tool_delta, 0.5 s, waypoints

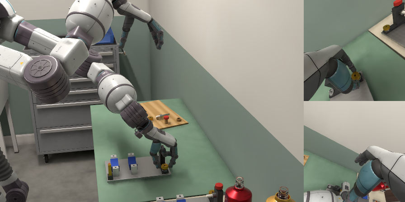R -51 369 1521, 0 100 0, 100 0 3, 119, tips 21 -14 152, 30 130 154, 6 130 155. L 39 843 1420, 0 100 1, -98 0 -18, 15, tips 20 -33 153, 24 -82 155, 9 -56 87. Camera 892, -1 37 93, 100 2 0

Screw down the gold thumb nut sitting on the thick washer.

R500500500 L500500500500500500485t498485498i504515497m500500500
